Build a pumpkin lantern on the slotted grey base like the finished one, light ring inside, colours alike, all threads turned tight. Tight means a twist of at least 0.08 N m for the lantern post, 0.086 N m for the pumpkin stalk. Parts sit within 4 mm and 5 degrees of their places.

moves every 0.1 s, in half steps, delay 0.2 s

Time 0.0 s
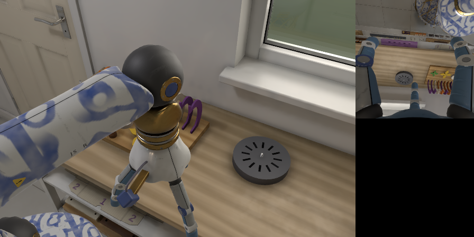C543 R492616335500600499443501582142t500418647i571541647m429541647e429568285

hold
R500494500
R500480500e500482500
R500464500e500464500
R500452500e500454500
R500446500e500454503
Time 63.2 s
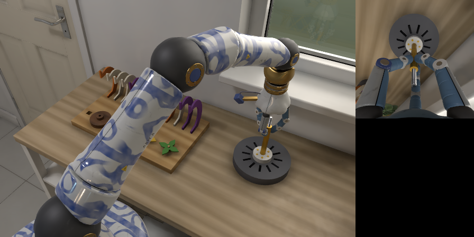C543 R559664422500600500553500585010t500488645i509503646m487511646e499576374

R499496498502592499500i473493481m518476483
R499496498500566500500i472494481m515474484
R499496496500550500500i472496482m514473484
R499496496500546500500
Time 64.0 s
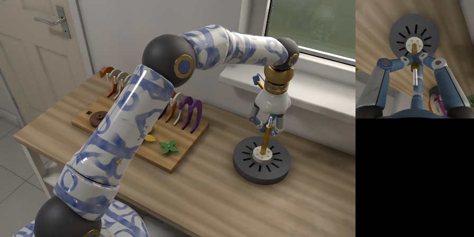C543 R560665423500600500598500478007t500490644i509498645m494515645e495577379

R498496499500546500500
R498496499500546500500t501515491i471500482m512469482
R496496499500546500500t501516491i470501482m512468482
R498496499502546499500t501516491
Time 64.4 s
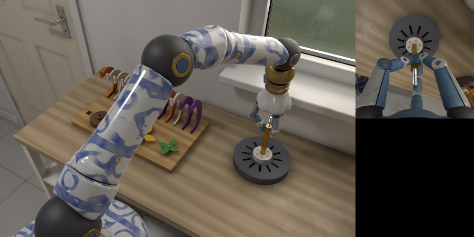C543 R560665423500600500585500447007t500489644i509498645m494514645e494578381

R498496499502546499500t501516490i470502482m513467481
R496496501500546500500t502516490
R496498501501546502500t502516491i471502482
R496498501502546501500t502516490
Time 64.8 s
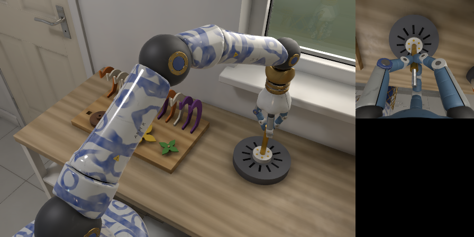C543 R560664423500600500563500422007t500489644i508499645m491513646e493579382

R494498502502546499500t502515491
R495498504500546500500t501515491i475498483m521472480
R493500504501544502500t501515491i479495486m525476480
R497502503502546501500i487483486m533490481
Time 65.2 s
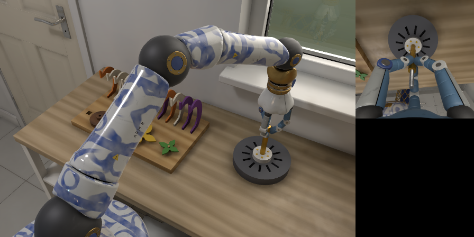C543 R561664422500600500537500407007t500490644i504504645m483508647e492580383

R495502504502546501500i495482491
R495500504502546499500
R495500504500546500500
R497500505500546500500i493482489m531488481
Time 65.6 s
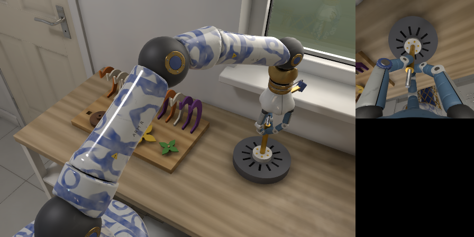C543 R562664422500600500505500400014t500488645i490508638m480503647e492582385

R499500504502546499500
R499500504502544499500i491481488m530486481
R502500506502528499500
hold
